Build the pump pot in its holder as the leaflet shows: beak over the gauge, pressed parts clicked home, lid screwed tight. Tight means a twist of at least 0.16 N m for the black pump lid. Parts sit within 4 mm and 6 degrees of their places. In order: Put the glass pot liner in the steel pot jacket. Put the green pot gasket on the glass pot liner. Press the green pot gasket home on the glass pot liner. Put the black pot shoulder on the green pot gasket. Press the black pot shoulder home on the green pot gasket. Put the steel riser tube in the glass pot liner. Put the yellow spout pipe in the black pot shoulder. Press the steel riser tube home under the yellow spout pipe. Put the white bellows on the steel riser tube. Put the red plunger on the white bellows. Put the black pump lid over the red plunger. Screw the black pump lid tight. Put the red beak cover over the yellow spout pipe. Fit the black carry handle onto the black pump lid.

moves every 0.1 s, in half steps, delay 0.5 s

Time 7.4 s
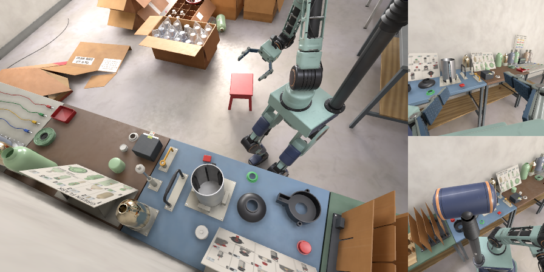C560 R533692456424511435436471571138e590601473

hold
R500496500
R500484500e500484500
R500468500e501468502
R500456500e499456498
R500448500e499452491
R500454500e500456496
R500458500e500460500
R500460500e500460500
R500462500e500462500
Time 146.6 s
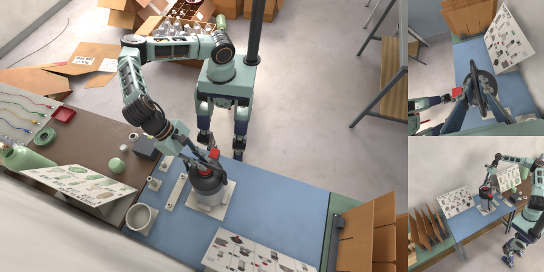C560 R479664320551583480465499406016e418622417

hold
hold
hold
R498500501500500500504
R497488502
R493472504500500500512
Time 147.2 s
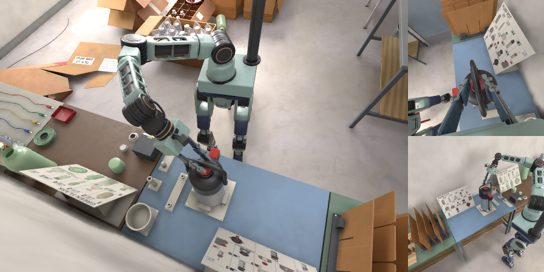C560 R479663320551584480465499406041e419622416

R488450511
R485436522500500500514
R487436545
R493440567500500500514
R495450575
R497460571502500499507
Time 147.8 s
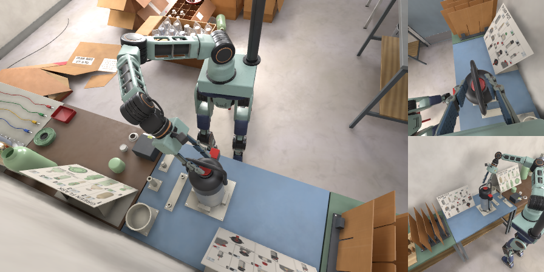C560 R478662320551584480465499406050e419620417

R501472553
R501482534
R500492516
hold
hold
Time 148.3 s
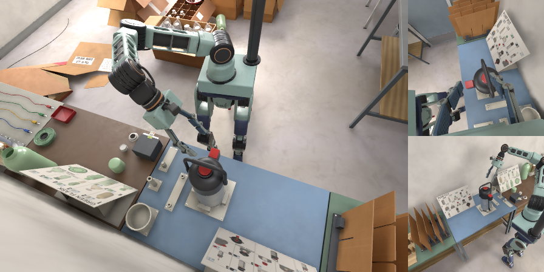C560 R475644334550584480464499407076e418613429

hold
hold
hold
R500500500
hold
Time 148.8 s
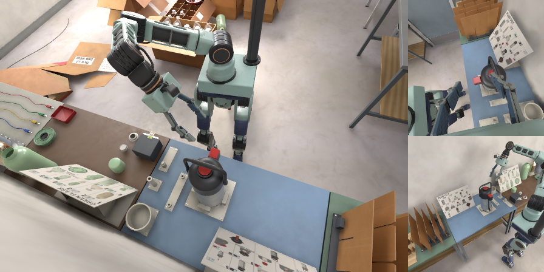C560 R475640343550584480464499407080e418611436

hold
hold
hold
hold
hold
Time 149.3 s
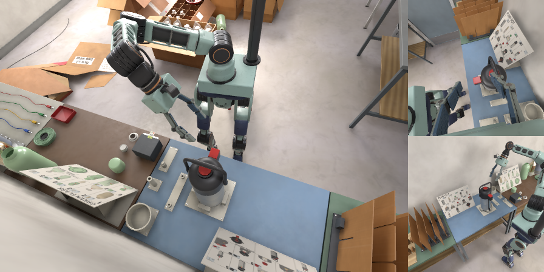C560 R475640343551584481464500407080e418612436

hold
hold
hold
hold
hold
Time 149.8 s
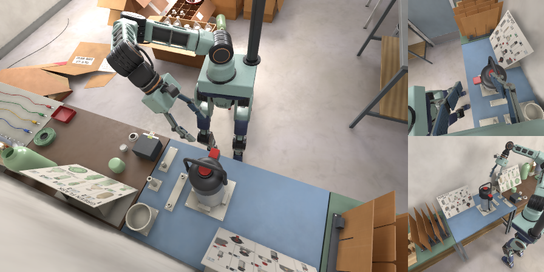C560 R475640343551584481464500407080e418612436

done
